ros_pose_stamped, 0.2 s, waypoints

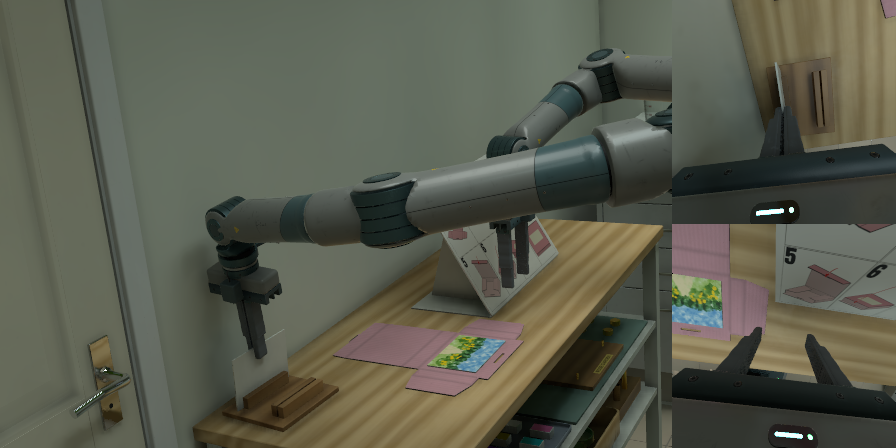R 547 -91 92, 0 0 -100, 12 -99 0, 74. L 776 453 105, 7 -14 -99, -100 -6 -6, 2. Base. Camera -406 1600 794, 62 -74 -28, -78 -62 -11
right_pose: {position: {x: 0.5466, y: -0.0908, z: 0.0923}, orientation: {x: -0.998, y: -0.060, z: 0.000, w: 0.001}}
right_gripper: {position: 0.0742}
left_pose: {position: {x: 0.7756, y: 0.4535, z: 0.1047}, orientation: {x: 0.724, y: -0.685, z: 0.071, w: 0.027}}
left_gripper: {position: 0.0018}
base: {forward: 0.0000, left: 0.0000, turn_left: 0.000}

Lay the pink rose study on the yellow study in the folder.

right_pose: {position: {x: 0.5466, y: -0.0908, z: 0.0924}, orientation: {x: -0.998, y: -0.060, z: -0.001, w: 0.002}}
left_pose: {position: {x: 0.7737, y: 0.4530, z: 0.1349}, orientation: {x: 0.724, y: -0.685, z: 0.073, w: 0.026}}
left_gripper: {position: 0.0000}
